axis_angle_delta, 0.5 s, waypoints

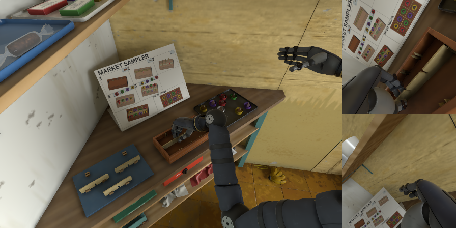R 490 18 368, 52 84 -19, 85 -53 0, 96, tips 15 -12 123, 21 106 124, 4 106 125, -13 107 122, -28 104 102. L 579 378 47, 1 43 -90, -97 -21 -11, 10, tips 15 -35 125, 24 -59 126, 7 -60 125, -10 -42 57, -22 -41 51. Camera 125 591 693, 65 -26 -71, -41 -91 -3

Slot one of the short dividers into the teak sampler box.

right position: 0.0 0.0 0.0
left position: 0.0 0.2 1.2; gripper: 1.5; thumb: 0.0 0.3 0.0; index: 0.0 -0.4 0.0; middle: 0.0 -0.2 0.0; ring: 0.0 0.2 0.8; little: 0.0 0.2 0.7
